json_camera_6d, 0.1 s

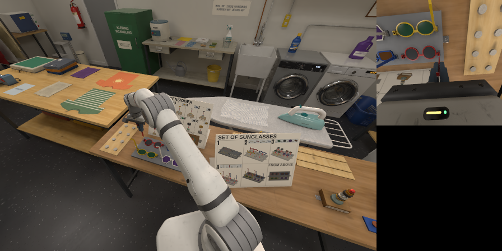R -301 24 933, 0 73 69, -95 -22 23, 3. Base. Head -13 44. Camera 1636, 0 -72 -69
{"arm": {"position": [-0.301, 0.024, 0.933], "rotation": [-0.317, 0.649, -0.691, -0.948, -0.221, 0.228], "gripper": 0.003}, "base": [0.000, 0.000, 0.000], "head": [-0.226, 0.767]}

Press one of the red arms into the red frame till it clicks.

{"arm": {"position": [-0.301, 0.023, 0.932], "rotation": [-0.317, 0.650, -0.691, -0.949, -0.221, 0.227], "gripper": 0.000}, "base": [0.000, 0.000, 0.000], "head": [-0.226, 0.767]}
